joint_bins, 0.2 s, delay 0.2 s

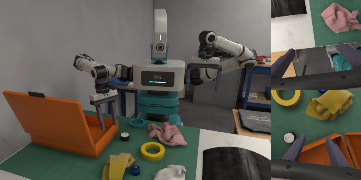R joints 121 42 -111 91 -66 79 -5, 521 -198 143, 13 15 -98, 77 -64 0, 59. L joints 139 53 -95 110 -50 111 55, 323 242 280, -1 0 -100, -13 -99 0, 126. Torso joints 403. Base. Camera 1317 96 629, -92 -19 -34, -19 98 -1

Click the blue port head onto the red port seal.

117 103 133 98 130 128 115 117 128 128 128 128 128 128 128 252 128 128 128 128
